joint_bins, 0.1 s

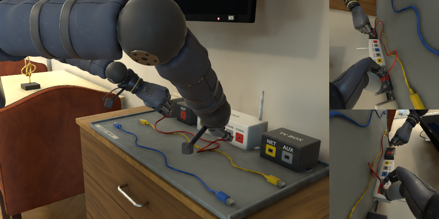R joints 97 63 -132 92 46 12 -16, 624 -323 913, 75 -7 -66, 18 98 10, 0, tips 14 40 124, 17 64 125, 6 45 63, -10 43 56, -22 42 51. L joints 74 20 -97 88 27 -36 4, 633 -43 908, 69 9 -72, -16 99 -2, 2, tips 14 -34 124, 16 -59 126, 7 -45 63, -10 -43 56, -22 -41 51. Torso joints 717. Base. Camera -27 -876 1247, 59 75 -29, 79 -61 0

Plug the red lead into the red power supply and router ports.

129 121 121 116 114 147 144 0 128 128 128 128 128 128 128 128 128 128 128 128 128 128 128 135 128 118 122 144 146 115 0 128 127 127 129 130 127 128 128 128 128 128 128 128 128 128 127 128 128 128
